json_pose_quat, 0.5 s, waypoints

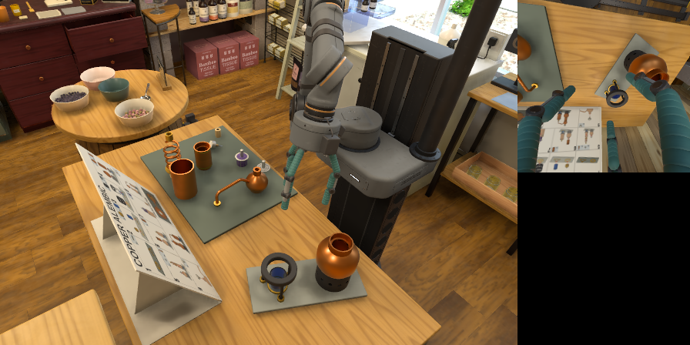R 411 144 1036, 25 13 -96, -73 67 -11, 111. Base. Camera 827 571 1641, -43 -61 -67, -83 56 1
{"arm": {"position": [0.411, 0.144, 1.036], "rotation": [0.143, -0.406, 0.903, 0.006], "gripper": 0.111}, "base": [0.000, 0.000, 0.000]}

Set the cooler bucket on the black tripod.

{"arm": {"position": [0.487, -0.044, 1.025], "rotation": [0.138, -0.219, 0.965, -0.037]}}
